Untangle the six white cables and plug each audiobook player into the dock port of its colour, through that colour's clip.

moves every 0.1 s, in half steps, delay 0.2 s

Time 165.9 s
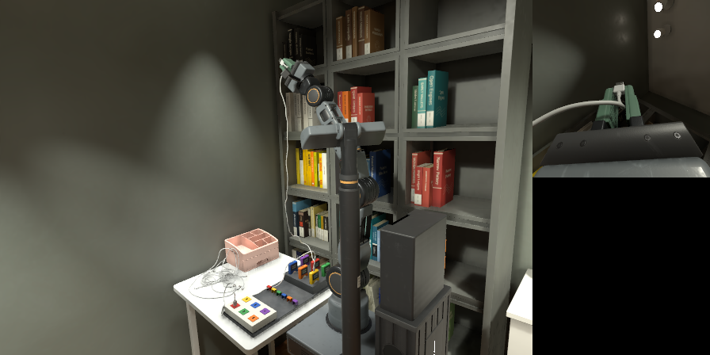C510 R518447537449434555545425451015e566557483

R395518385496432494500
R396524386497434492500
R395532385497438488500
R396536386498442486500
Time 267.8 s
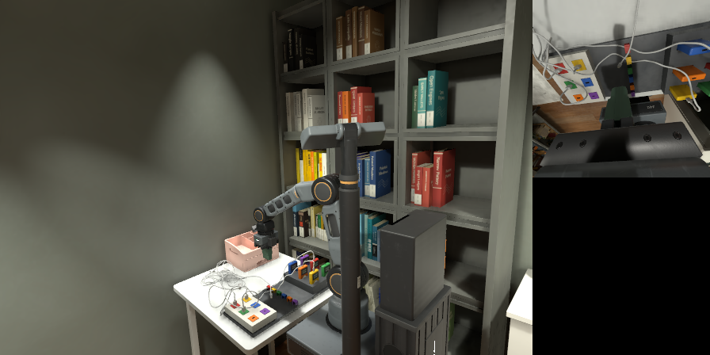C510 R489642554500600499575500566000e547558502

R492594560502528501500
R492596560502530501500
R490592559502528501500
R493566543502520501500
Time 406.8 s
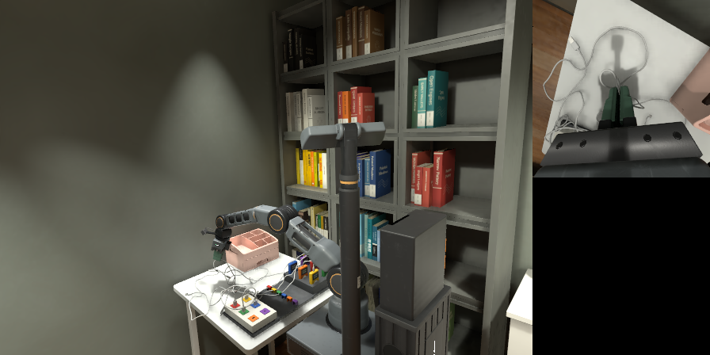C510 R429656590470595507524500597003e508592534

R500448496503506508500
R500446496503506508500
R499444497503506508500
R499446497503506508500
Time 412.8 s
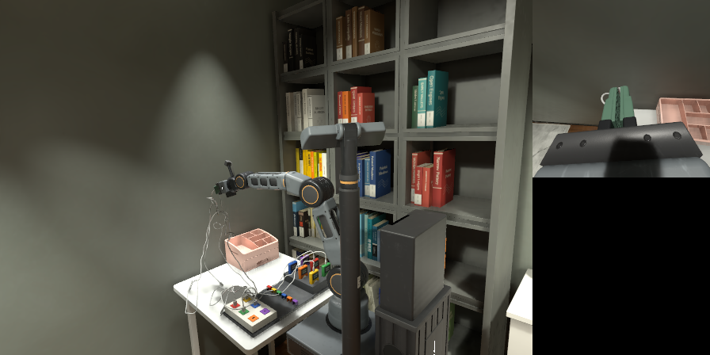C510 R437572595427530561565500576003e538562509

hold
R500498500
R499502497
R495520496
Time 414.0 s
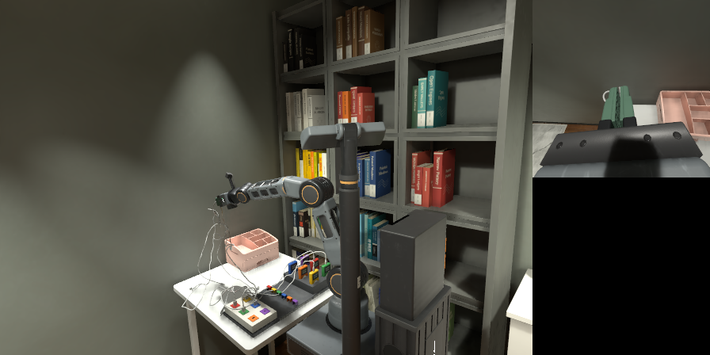C510 R436587593428531562566500575003e537562509

R501432498
R502432501
R503446503
R507484508
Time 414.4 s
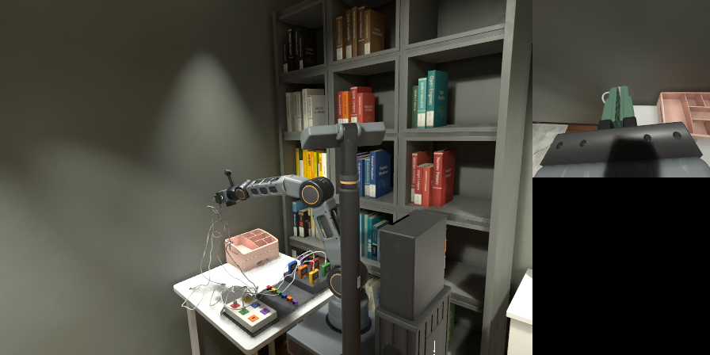C510 R435581592428531563566500575003e538561508

R511520514
R512538517
R513540515
R514540513
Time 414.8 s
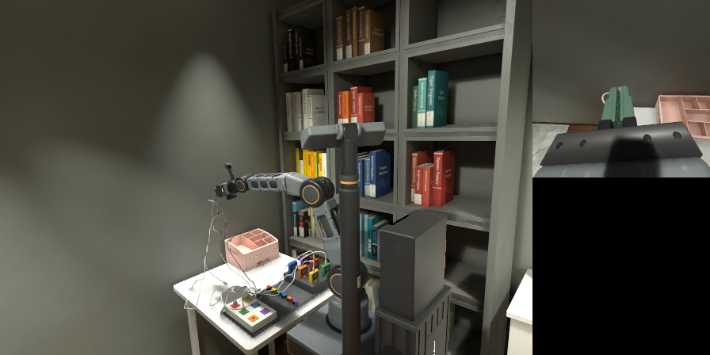C510 R437576594428531562566500575003e538561509

R513540515
R513540515
R513540515
R510512511
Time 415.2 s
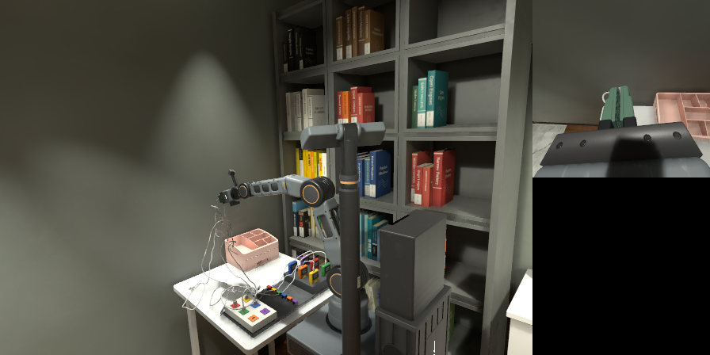C510 R439584597428531562566500575003e538562510

R506470507
R504440502
R503432499
R500432500
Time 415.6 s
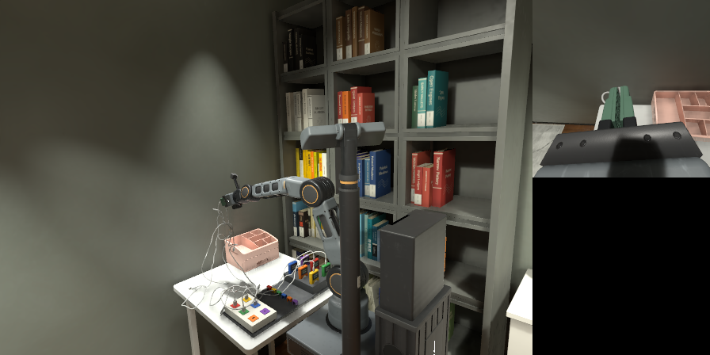C510 R441587599428531562566500575003e538562511

R497456497
R491496491
R486530487
R487540485
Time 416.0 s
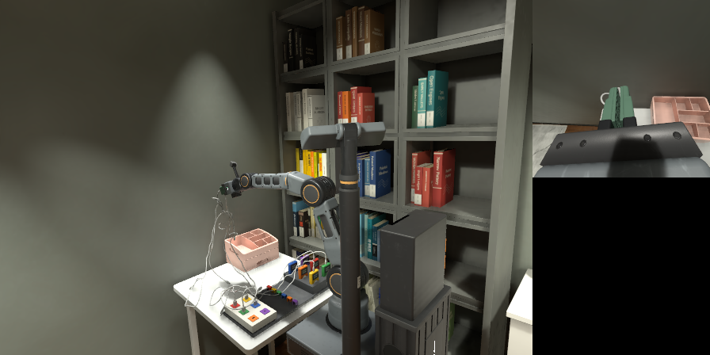C510 R441574599428531562566500575003e539561510

R488538483
R487538485
R486540487
R487540485
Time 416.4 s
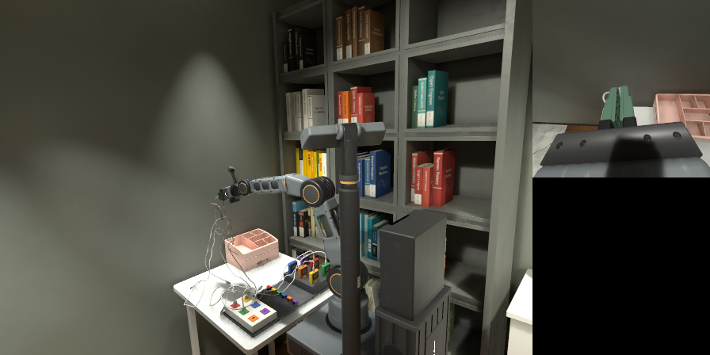C510 R438581596428531563566500575003e538561509

R488534483
R492504490
R495464496
R500438500
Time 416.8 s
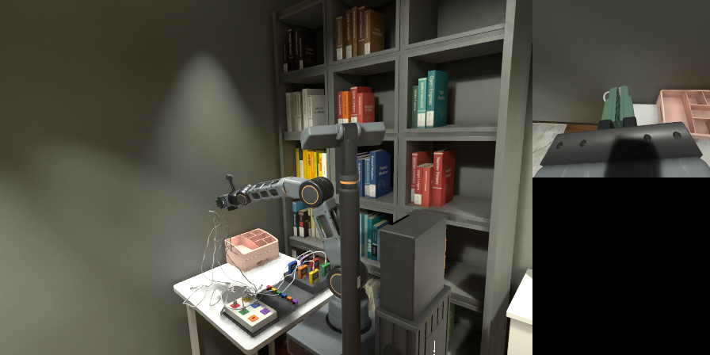C510 R436589593428531562565500576003e537562509

R500434500
R500436500
R505462504
R510500511
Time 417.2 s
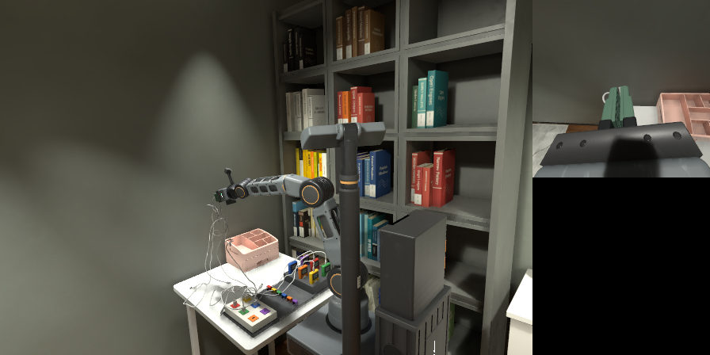C510 R435579593428531562566500575003e538561509

R512532517
R513540515
R514540513
R513540515
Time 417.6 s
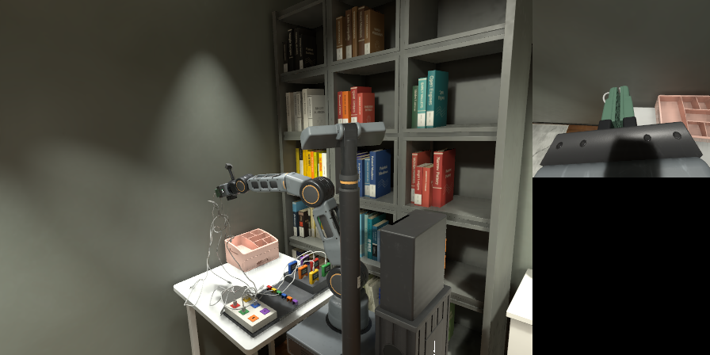C510 R437578595428531562566500575003e538561509

R513540515
R513540515
R514532513
R506502507
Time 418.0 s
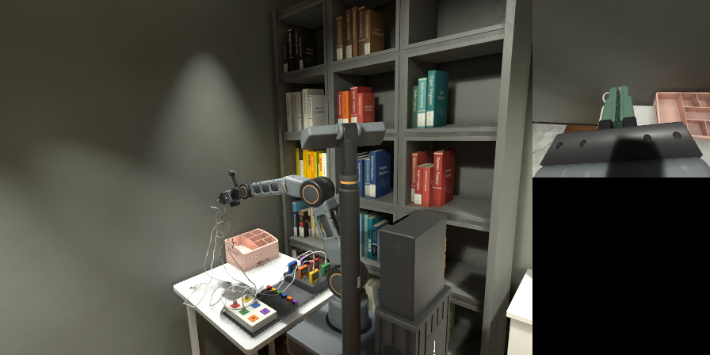C510 R439586597428531562566500575003e538562510

R497468497
R493450490
R492446490
R491448491
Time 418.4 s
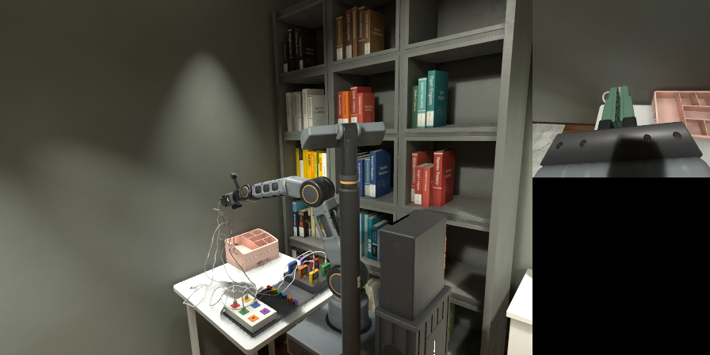C510 R440587598428531562566500576003e538562510

R491448491
R493458492
R497478497
hold
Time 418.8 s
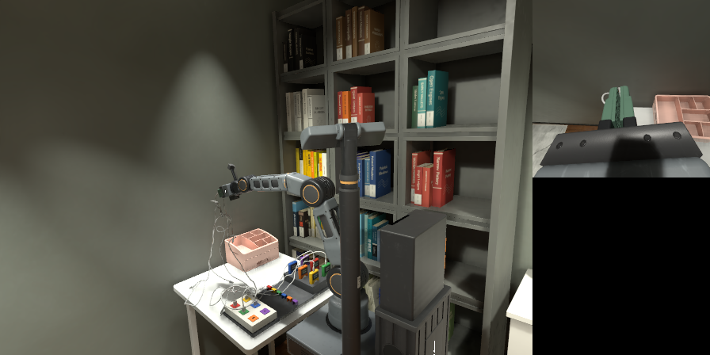C510 R439576596428531562566500575003e538561509

R500500500
hold
hold
hold
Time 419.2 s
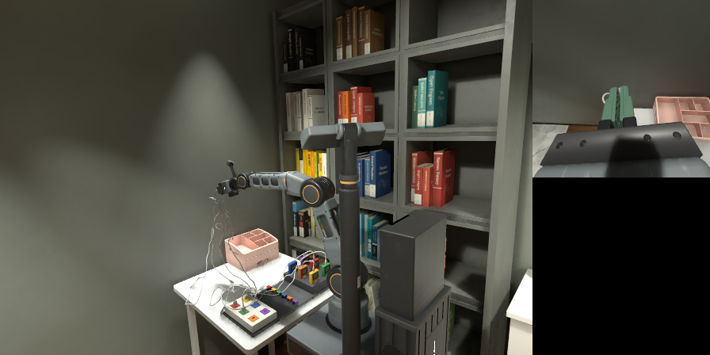C510 R438573596428531562566500575003e538561509

hold
hold
hold
hold
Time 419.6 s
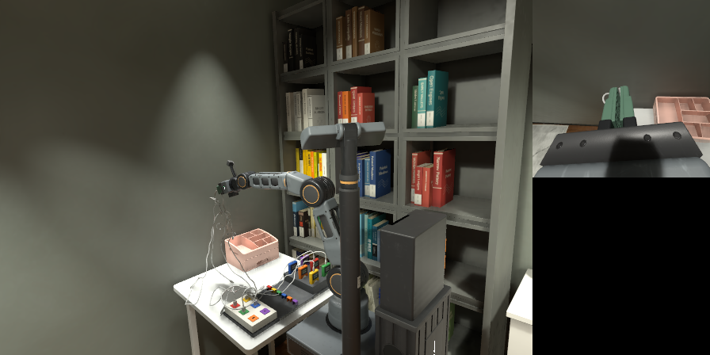C510 R438573596428531562566500575003e538561509

hold
hold
hold
R472506489496496498500
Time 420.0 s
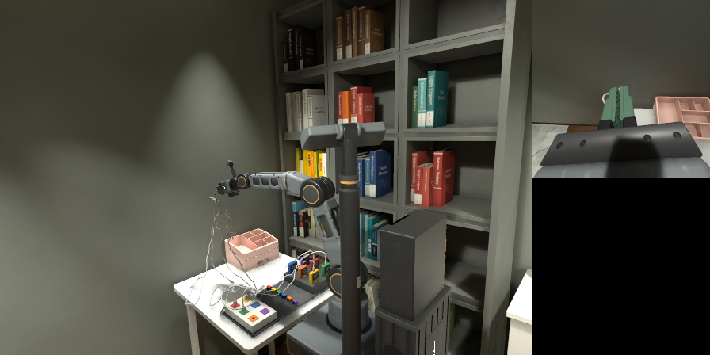C510 R438573596428531562566500575003e538561509

R443514476494490495500
R426520470494488493500
R430518470494488493500
R442522473494488493500
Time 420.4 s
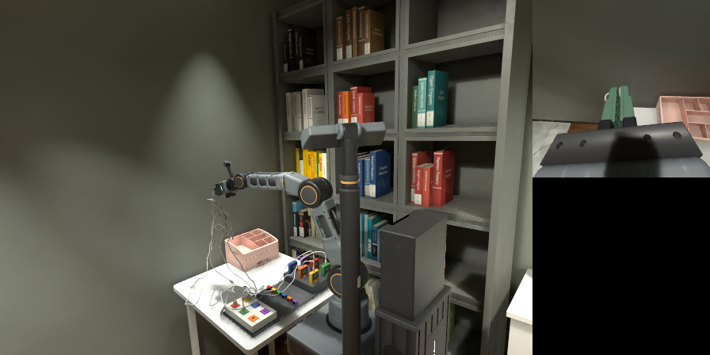C510 R433574593427534559563501577003e535563511

R453530478494488493500
R472542485492494490500
R490552493490500484500
R507564499488502483500
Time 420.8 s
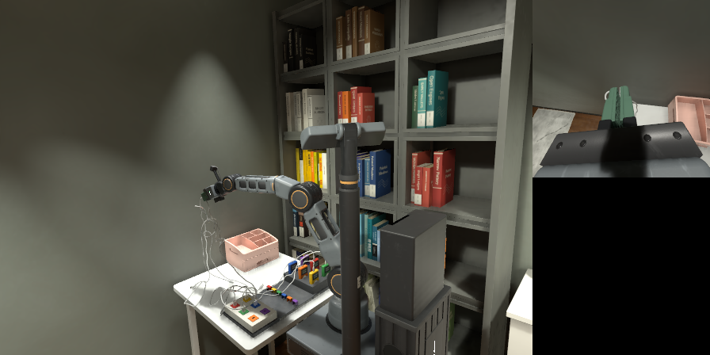C510 R420579588424540552557500582003e527567514

R518572504486502483500
R525576507486504483500
R525574507487504481500
R525576507487504481500
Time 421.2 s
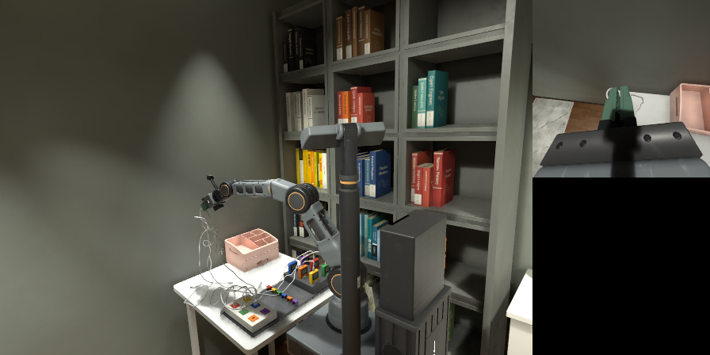C510 R420592587430552548557501582003e525568515

R526574505488502483500
R526576505488504483500
R528576506486504483500
R528576506486504483500
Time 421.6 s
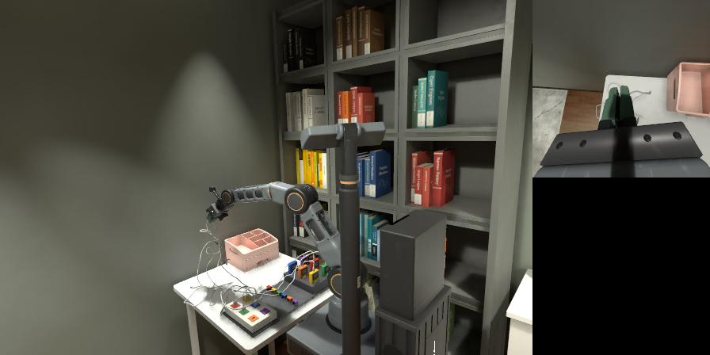C510 R426608589438565544559501581003e525569517

R528572506488504483500
R529570505489504486500
R531574505489504486500
R532572506489504486500
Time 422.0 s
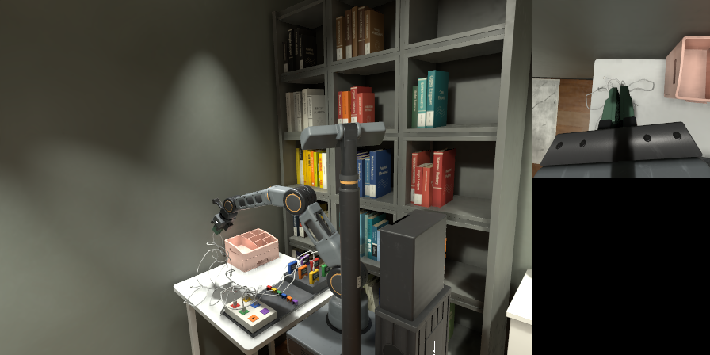C510 R432625590450577539562501579003e523571520

R531572505489504486500
R531572505489504486500
R531572504489504486500
R531570505489504486500
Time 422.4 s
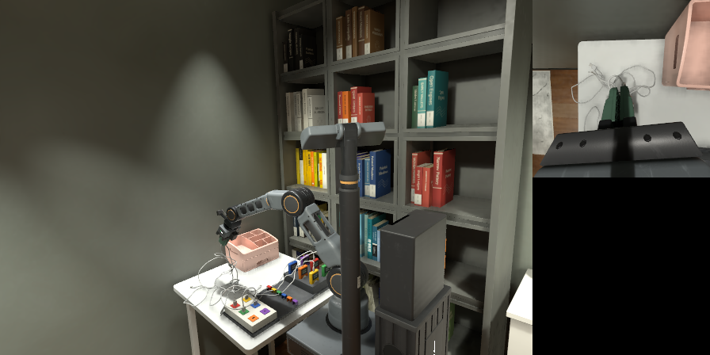C510 R438639591457584535564501577003e522573522

R531570505488506488500
R531568505488504488500
R530562503489502486500
R525556503492496490500
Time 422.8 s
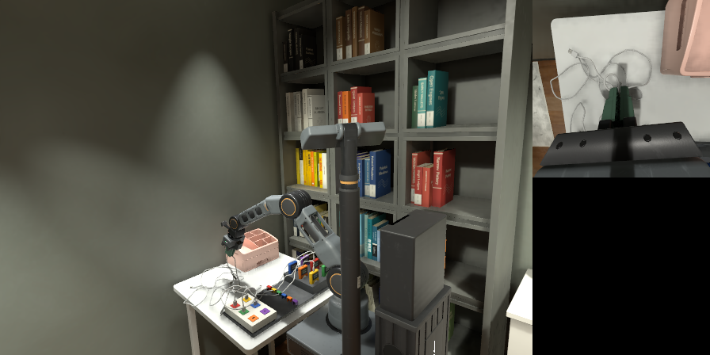C510 R444653592467590529566501575003e520577526

R521552503493492492500
R521548503494490493500
R519544502495490491500
R520542500495490491500
